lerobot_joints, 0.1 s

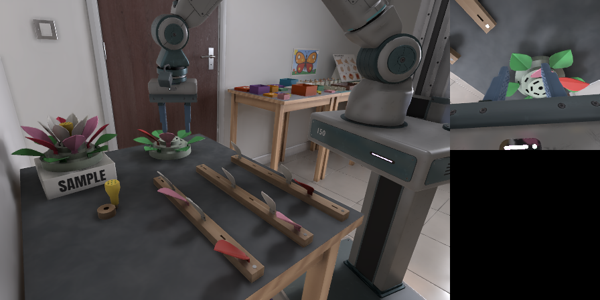R joints 21 40 12 96 -21 47 -71, 580 -144 887, -4 -12 -99, 96 -27 0, 47. Torso joints 513. Base. Camera 700 497 1080, -35 -86 -37, -93 36 2
{"j1.pos": 21.1, "j2.pos": 40.0, "j3.pos": 11.9, "j4.pos": 96.5, "j5.pos": -20.6, "j6.pos": 46.8, "j7.pos": -71.5, "grip.pos": 42, "t1.pos": 513.5, "forward.pos": 0.0, "left.pos": 0.0, "turn_left.pos": 0.0}

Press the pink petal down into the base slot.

{"j1.pos": 21.0, "j2.pos": 40.5, "j3.pos": 11.7, "j4.pos": 96.8, "j5.pos": -20.8, "j6.pos": 46.1, "j7.pos": -71.3, "grip.pos": 42, "t1.pos": 513.5, "forward.pos": 0.0, "left.pos": 0.0, "turn_left.pos": 0.0}
